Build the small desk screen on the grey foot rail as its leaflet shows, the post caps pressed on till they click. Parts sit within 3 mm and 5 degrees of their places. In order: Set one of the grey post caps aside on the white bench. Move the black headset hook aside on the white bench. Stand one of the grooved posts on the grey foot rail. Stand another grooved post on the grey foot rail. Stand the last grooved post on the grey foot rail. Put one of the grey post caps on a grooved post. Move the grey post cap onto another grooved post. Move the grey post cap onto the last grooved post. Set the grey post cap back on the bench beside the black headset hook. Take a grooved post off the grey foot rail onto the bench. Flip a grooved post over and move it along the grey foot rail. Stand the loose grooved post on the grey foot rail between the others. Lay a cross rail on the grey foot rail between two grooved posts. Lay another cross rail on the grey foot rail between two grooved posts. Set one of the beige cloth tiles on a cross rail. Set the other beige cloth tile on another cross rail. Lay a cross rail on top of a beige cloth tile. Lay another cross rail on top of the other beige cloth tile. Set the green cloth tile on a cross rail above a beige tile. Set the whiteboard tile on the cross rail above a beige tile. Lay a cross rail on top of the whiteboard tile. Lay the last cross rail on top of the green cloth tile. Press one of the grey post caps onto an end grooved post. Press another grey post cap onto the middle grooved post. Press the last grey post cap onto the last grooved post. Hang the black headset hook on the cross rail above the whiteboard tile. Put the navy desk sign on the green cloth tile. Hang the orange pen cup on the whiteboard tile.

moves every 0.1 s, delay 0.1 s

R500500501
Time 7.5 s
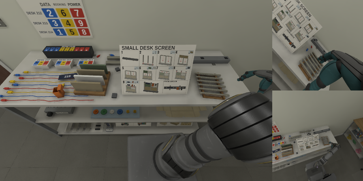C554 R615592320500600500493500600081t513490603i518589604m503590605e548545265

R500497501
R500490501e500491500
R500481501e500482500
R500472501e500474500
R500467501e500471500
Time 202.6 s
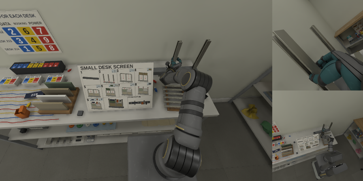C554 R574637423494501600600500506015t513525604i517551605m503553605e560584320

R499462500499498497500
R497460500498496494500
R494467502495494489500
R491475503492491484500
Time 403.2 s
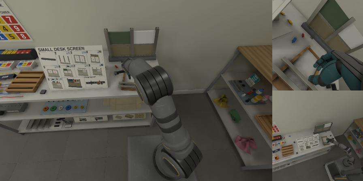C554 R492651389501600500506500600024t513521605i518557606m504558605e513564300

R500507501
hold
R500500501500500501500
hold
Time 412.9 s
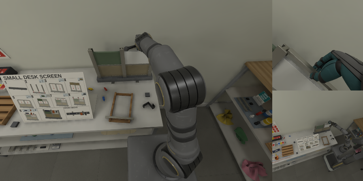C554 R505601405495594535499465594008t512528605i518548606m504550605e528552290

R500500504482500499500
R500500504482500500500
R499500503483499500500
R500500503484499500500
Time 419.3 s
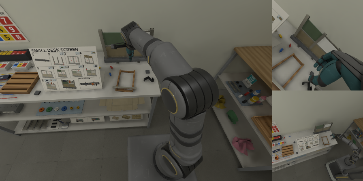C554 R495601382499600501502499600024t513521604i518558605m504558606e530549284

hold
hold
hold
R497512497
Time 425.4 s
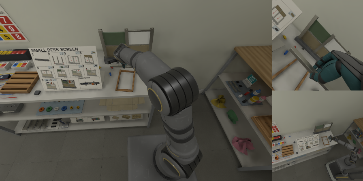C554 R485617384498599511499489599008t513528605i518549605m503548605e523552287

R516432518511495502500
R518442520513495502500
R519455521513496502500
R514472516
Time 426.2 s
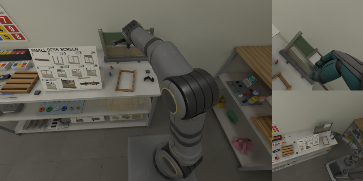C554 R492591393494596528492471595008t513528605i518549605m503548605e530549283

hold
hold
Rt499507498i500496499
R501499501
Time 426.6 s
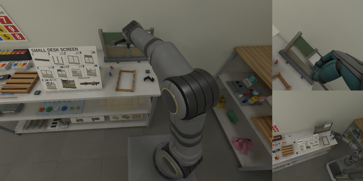C554 R492591393494595529492470595008t513528605i518549605m503548605e530549283

B505503500
B515509500
B527515500
B537521500
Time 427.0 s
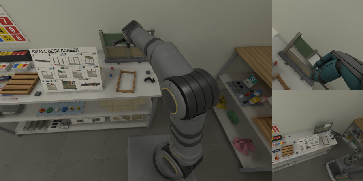C554 R491591394494595530492470595008t512528605i518548606m503549605e530549283

B545526500
B552529500
B557532499
B559533499
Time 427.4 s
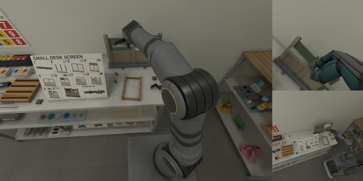C554 R492591394494595529492470595008t512528605i518548606m503549605e529549283

B559533499
B556531500
B551529500
B544525500
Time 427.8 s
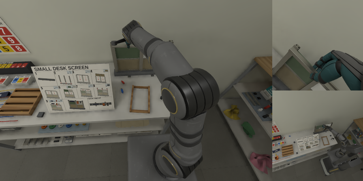C554 R492591393494596529492471595008t512528605i518548606m503549605e530549282

B536520500
B525514500
Rt501507498 B514508500
hold
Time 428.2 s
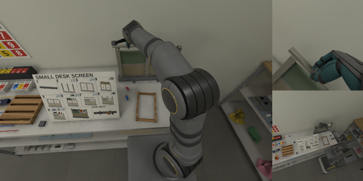C554 R492591393494596529492471595008t512528605i518548606m503549605e530549282

hold
hold
hold
hold
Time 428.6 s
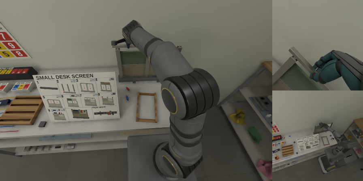C554 R492591394494595529492470595008t513528605i518549606m503549605e530549283

hold
hold
R508500510504499501500
R515501519508498502500
R520506527511497502500
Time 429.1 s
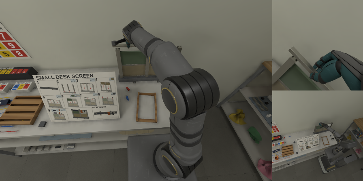C554 R493591396493595532492468594008t513528605i518549606m503549605e530549284

R519509529510497502500
R514509522508498501500
hold
hold
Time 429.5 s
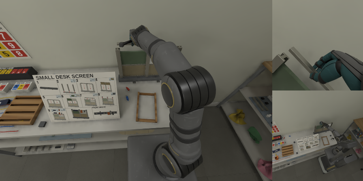C554 R497594403491591540490459591008t513528605i518549606m503549605e530550287

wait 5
R500499501
hold
hold
hold
hold
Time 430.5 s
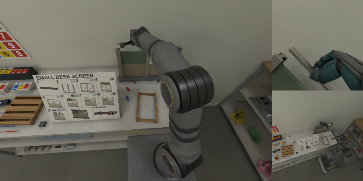C554 R497594404491591541490458590008t513528605i518549606m503549605e530550287

R502506500500501503500
R502512499501502505500
R502515499
R502514499501502503500
R504510500
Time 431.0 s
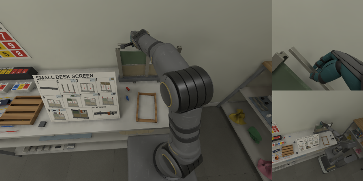C554 R498597404488590542493457590008t513528605i518549606m503549605e529550287

R505508500500501499500
R504507501500500496500
R502507500500500494500
R501506498500500494500
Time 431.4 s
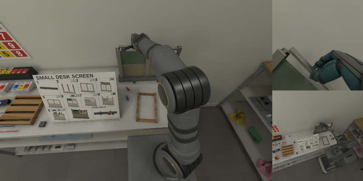C554 R499599404490590542493457590008t513528605i518549606m503549605e527551287

R500504496500500495500
R500502496498500497500
R500501497495500498500
R501500500491500499500
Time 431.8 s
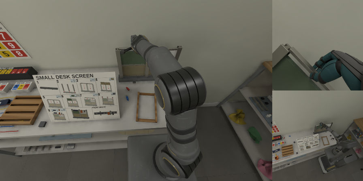C554 R499601403494591542491458590008t513528605i518549606m503549605e526551286

R500500501487500499500
R500500503484500499500
R500500504482500499500
R500500504482500499500
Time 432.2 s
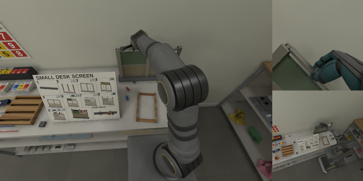C554 R499601403496596529491470595008t513528605i518549606m503549605e529552291

R500500504482500500500
R499500503483499500500
R499500504484499500500
R500501504487499499500
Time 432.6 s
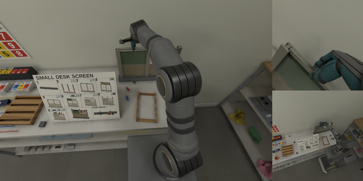C554 R498602403497599511491489599008t513528605i518549606m503549605e529556299

R501502505491500499500
R500502503495500500500
hold
R501501501
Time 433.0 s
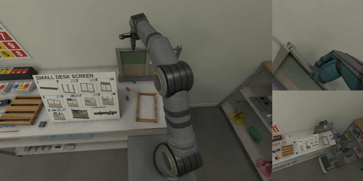C554 R498602404498600501490499600008t513528605i518549606m503549605e528560303

hold
hold
hold
R501502500500500499500i499495498m500497499
R501504500
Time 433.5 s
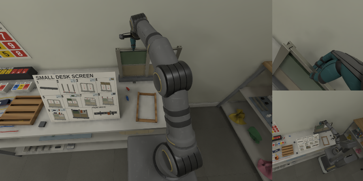C554 R498603404497600501490499600008t513528605i518549606m503549605e528560303

R500507500500500498500
R500507500
R500506499
hold
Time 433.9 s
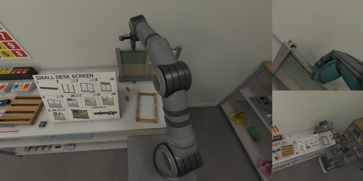C554 R498605404499600501490499600008t513528605i517548605m503548605e527560303

hold
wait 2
Rt500503499i500498499m500498499
Rt501500500i500499500m500499500
Rt500499500i500501500m500501500
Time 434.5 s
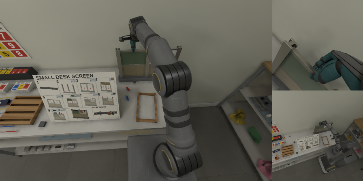C554 R498605404499600501490499600009t513527605i517549605m503548605e527560303

Rt500499500i500502500m500502500
Rt500498500i500503500m500503500
Rt500497500i500503500m500503500
Rt500494500i500507500m500508500
Rt500496500
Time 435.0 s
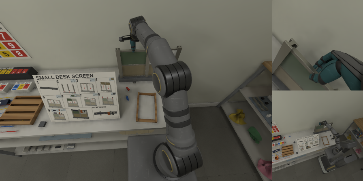C554 R498605404499600501490499600015t513524605i518552605m503552605e527560303

Rm500505500
hold
hold
hold
R501494500
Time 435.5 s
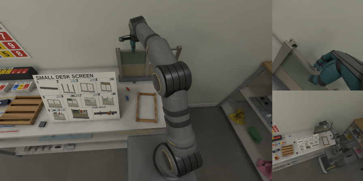C554 R498605404499600501490499600024t513521605i518557605m503558605e527560303

R501483500
R503473499t500496500i500504500m500504500
R506466497t500490500i500510500m500510500
R511466494i500510500
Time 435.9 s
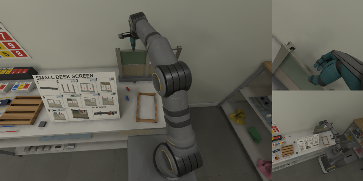C554 R499599404499600501490499600031t513518605i518561605m503561605e528560303

R518470492500499499500
R520478492
hold
R508494497
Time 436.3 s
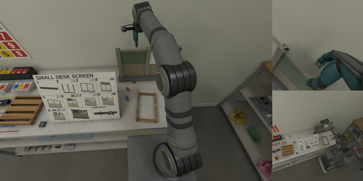C554 R503592402500600501489499599043t513511605i518568605m503567605e529558301

hold
hold
hold
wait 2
B494497500
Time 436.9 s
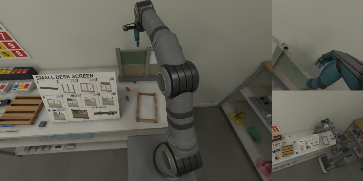C554 R504591401500600501489499599044t513511605i518568605m503568605e530558301

B484491500
R502498498500500500500 B472484500
B462478500
B453474500
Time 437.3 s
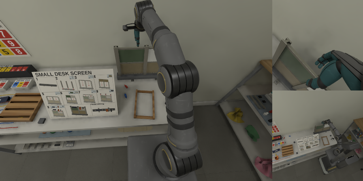C554 R504591401500600500489500599044t513511605i518568605m503568605e530558300

B447471500
B443468500
B442467500
B444468500
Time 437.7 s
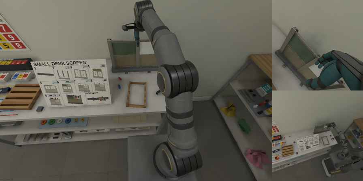C554 R504591401500600500489500599044t513511605i518568605m503568605e530558301

B448471500
B454475500
B463479500
B474485500
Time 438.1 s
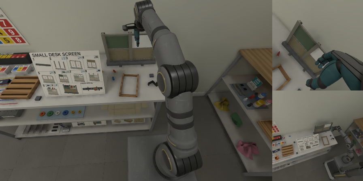C554 R504590401500600501489499599044t513511605i518568605m503568605e530558302

R500501503 B485492500
hold
hold
hold
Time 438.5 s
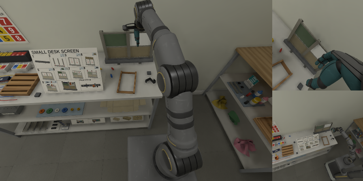C554 R504591401500600500489500599044t513511605i518568605m503568605e530558301

hold
hold
R512509505500499499500
R522521511499498498500
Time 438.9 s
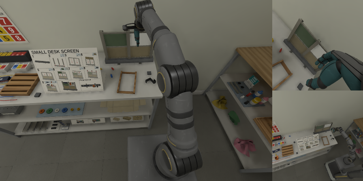C554 R504591401501600500489500599044t513511605i518568605m503568605e530558301

R531538517499497498500
R532552521499497498500
R531562523500497498500
R528567523
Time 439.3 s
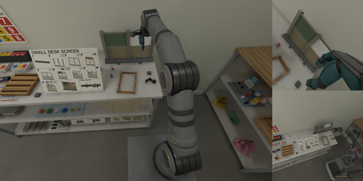C554 R513605407503600499486501599044t513511605i518568605m503568605e533560305

R526569522
R524571521500501500500
R522572520500502500500
R522572519501503501500
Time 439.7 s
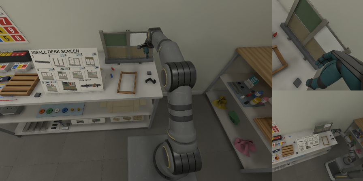C554 R521626414503600499486501599044t513511605i518568605m503568605e535567312

R521573517501504501500
R520571515501505502500
R518565512501505503500
R515554509501504503500
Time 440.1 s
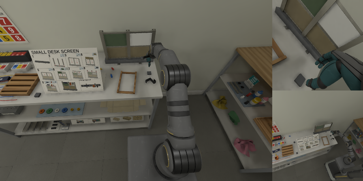C554 R527648419502600499490501600044t513511605i518568605m503568605e537577319

R511536505501503502500
hold
hold
R501502500
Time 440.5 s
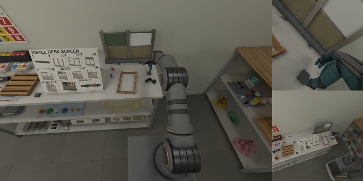C554 R529657420500600500493500600044t513511605i518568605m503568605e538581322

hold
hold
R500510499500501500500
R500520498
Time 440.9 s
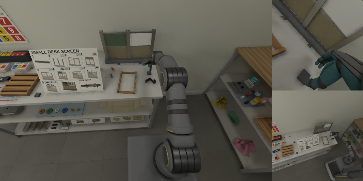C554 R529658420500600500493500600044t513511605i518568605m503568605e538581322

R500528498
R500530499
R500526500
R500521500
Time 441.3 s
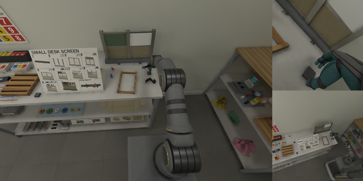C554 R529667420500600500494500600044t513511605i518568605m503568605e538585324

R500513500
hold
hold
Rt500504500i500497500m500497500
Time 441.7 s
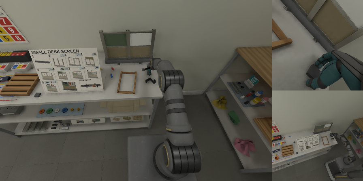C554 R529670420500600500494500600044t513511605i518568605m503568605e538587324

R501500499t500506500i500495500m500495500
Ri500495500m500495500
Rt500505500i500495500m500495500
Rt500505500i500495500m500495500
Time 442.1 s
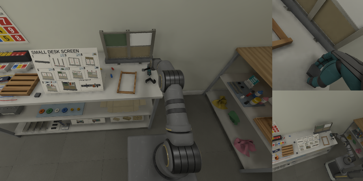C554 R529670420500600500494500600033t513517605i518563605m503562605e538587324

Rt500505500i500495500m500495500
Rt500505500i500495500m500495500
Rt500503499i500499499m500499499
Rt500507498i500497499m501498499
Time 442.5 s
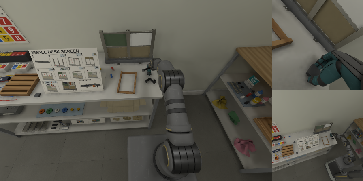C554 R529670420500600500494500600028t513519605i518559606m503559606e538587324

Rt500510498i500495499
Rm500497499
hold
hold
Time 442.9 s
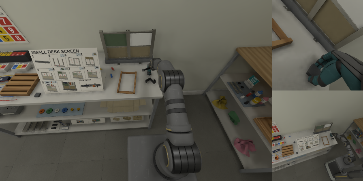C554 R529670420500600500494500600027t513520605i518559605m503559605e538587324

hold
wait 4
R501486499
R501472499
R501456498
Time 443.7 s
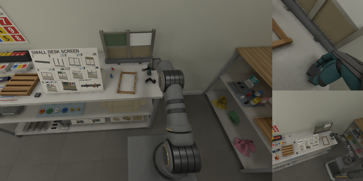C554 R529670420500600500494500600027t513520605i518559605m503559605e538587324

R501447497499500500500
R501438495499500499500
R502430493
R502425491499500498500
